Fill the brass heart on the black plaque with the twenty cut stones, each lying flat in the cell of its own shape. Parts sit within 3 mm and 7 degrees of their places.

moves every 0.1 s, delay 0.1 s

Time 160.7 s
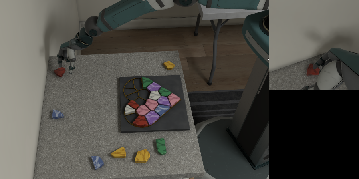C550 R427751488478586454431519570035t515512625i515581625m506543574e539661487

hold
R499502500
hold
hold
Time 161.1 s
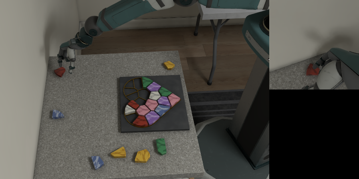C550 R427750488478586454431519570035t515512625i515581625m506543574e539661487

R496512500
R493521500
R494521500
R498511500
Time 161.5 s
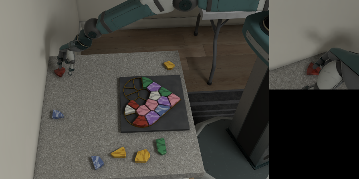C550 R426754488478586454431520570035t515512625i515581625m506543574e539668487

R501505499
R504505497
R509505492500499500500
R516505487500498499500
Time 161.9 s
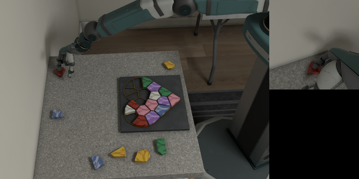C550 R425756488477586454431519570036t515512625i516582625m506543574e539670487

R525505481500498499500
R530505477500497499500
R532505475500497498500i499497500
R532505475499497498500
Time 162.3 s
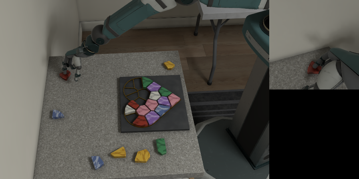C550 R434756482478586454428517567037t515512625i516583625m506543574e539656485

R532505474499497498500i499496500
R532505474500497498500
R532505474500496498500
R532505475500496498500i499496500
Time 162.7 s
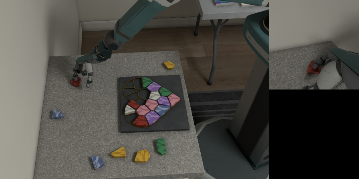C550 R446756473480586453425518564036t515512625i516582625m506543574e541645481

R528504478500497498500
R523504481499498498500
R513502487i499497500
R506498492500499498500i499498500
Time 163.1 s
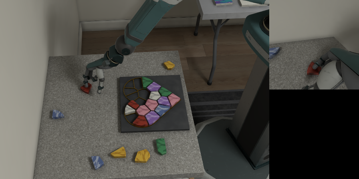C550 R457756466482586452423518561035t515512625i515580625m506543574e543638477

R502493496
R500488498501499499500i500501500
R498491499505493497500i500502500
R496497499511484495500i501502500
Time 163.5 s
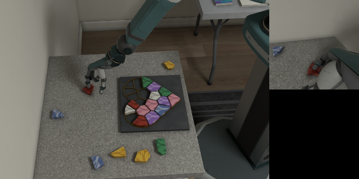C550 R458754464484586452422519560034t515512625i514579625m506543574e544635476

R493501500517475495500
R492502500520469495500
R492502500521467497500
R493503500520466500500
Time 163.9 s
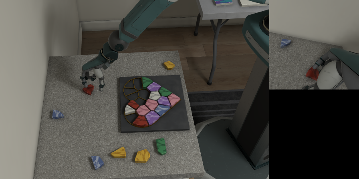C550 R456753465503595470408514536035t515512625i515581625m506543574e544637476

R494502500520465503500
R496503501520466505500
R496503501521466507500
R497503501521467510500
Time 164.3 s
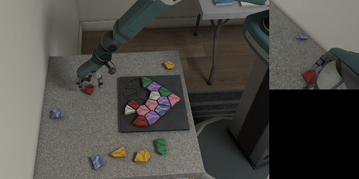C550 R454754466508600503401508491035t515512625i515581625m506543574e543640475

R498503501521469513500
R500503501521471515500
R501504500519476515500
R501506500515482513500
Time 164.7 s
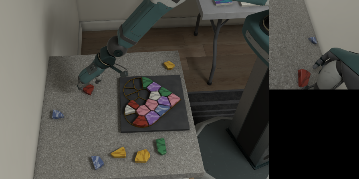C550 R452754468483593532414502449035t515512625i515581625m506543574e543639473

R500505501509490508500
R500503501
hold
hold
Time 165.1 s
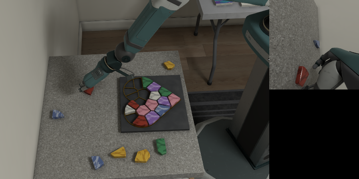C550 R451755468465584541424500435035t515512625i515581625m506543574e543640473

hold
hold
R500501501
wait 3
R501508501505495505500t500505500i500495500
R502514501509491508500
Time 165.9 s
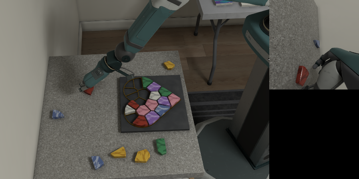C550 R451755469465584541424500435035t515512625i515581625m506543574e543640473

R502516500507493506500i500495500
R500513500503497503500t500504500i500495500
Rt500505500i500495500
Ri500495500
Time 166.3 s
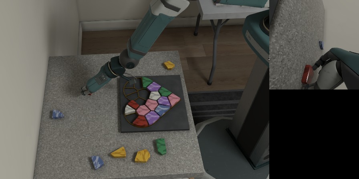C550 R452761469455577545429500429027t515517625i515575626m506543574e542644472

R500501500t500501500i500499500
R500501500499501499500t500505499i500495499m500500499
R499501501496504496500t501509498i501491498m501500497
R498501501492508493500t501511498i501489498
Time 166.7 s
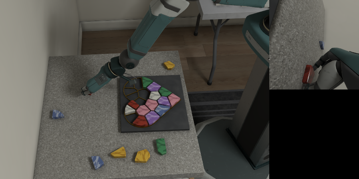C550 R452761469456578544429500430025t515519625i515574626m506543573e541645472

R498500501488512490500m500500497
R498500501485516488500t501511498i501489498m500500497
R497500502484518489500m500500497
R497500502485519491500m500500497
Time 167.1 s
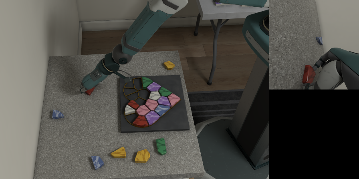C550 R451761469476590535417500445024t515519624i515573625m506543570e541644473

R498500502485519492500
R499500502485520493500m500500497
R499501503485521495500
R499501503485521496500
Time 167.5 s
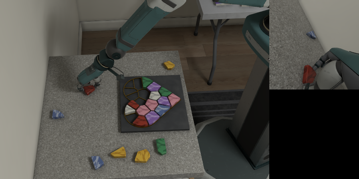C550 R451761469494598518404500470024t515520624i515573625m506543566e541645475

R499501503485521497500m500501497
R500501503485521498500
R500502502487518500500
R500501502490514500500
